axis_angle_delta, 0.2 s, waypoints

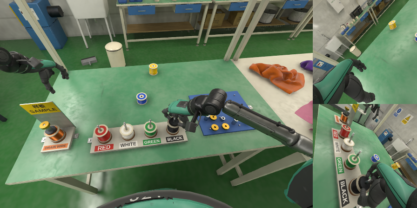R 385 -128 74, -1 1 -100, 70 71 0, 21, tips 17 22 107, 17 71 108, 6 45 63, -10 43 56, -22 41 51. L 585 343 169, 1 0 -100, -96 29 -1, 74, tips 15 -2 125, 23 -91 125, 7 -91 125, -10 -40 66, -22 -39 59. Base. Head -8 49. Camera 95 -11 569, 62 -9 -78, -13 -99 1

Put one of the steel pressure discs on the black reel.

right position: 0.0 0.0 0.0; gripper: 2.5; thumb: 0.0 -0.3 0.0; index: 0.0 0.3 0.0; middle: 0.0 -0.1 0.0; ring: 0.0 0.0 0.0; little: 0.0 0.0 0.1
left position: 0.0 0.0 0.0; gripper: 7.4; thumb: 0.0 -0.1 0.0; index: 0.0 0.0 0.0; middle: 0.0 0.0 0.0; ring: 0.0 0.0 0.0; little: 0.0 0.0 0.0
base: 0.0 0.0 0.0
head: -0.1 -0.1
